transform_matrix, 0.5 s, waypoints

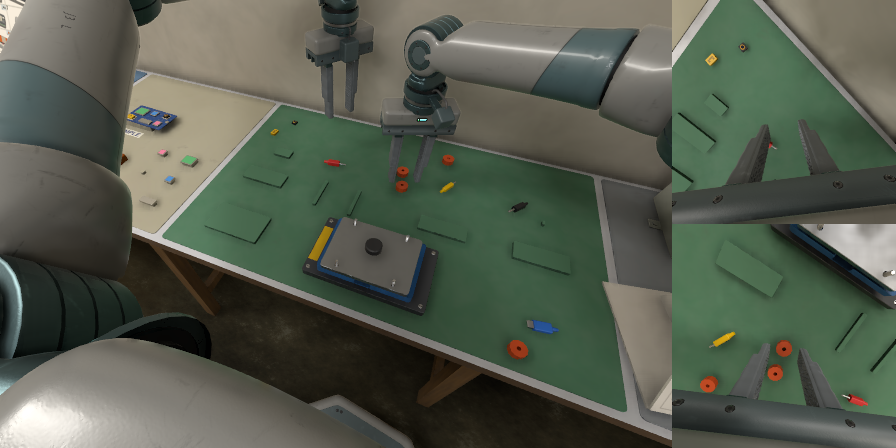R 625 149 47, 0 0 -100, -49 87 0, 43. L 698 348 105, 0 0 -100, 86 -51 0, 43. Base. Camera 122 39 513, 54 30 -79, 48 -88 0
right matrix: -0.871 -0.491 0.002 0.625 -0.491 0.871 0.002 0.149 -0.003 0.001 -1.000 0.047; gripper: 0.043
left matrix: 0.512 0.859 -0.001 0.698 0.859 -0.512 -0.002 0.348 -0.002 0.000 -1.000 0.105; gripper: 0.043
base: 0.000 0.000 0.000

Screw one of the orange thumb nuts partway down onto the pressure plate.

right matrix: -0.871 -0.491 0.002 0.625 -0.491 0.871 0.002 0.149 -0.002 0.001 -1.000 0.015
left matrix: 0.512 0.859 -0.001 0.698 0.859 -0.512 -0.002 0.347 -0.002 0.000 -1.000 0.105
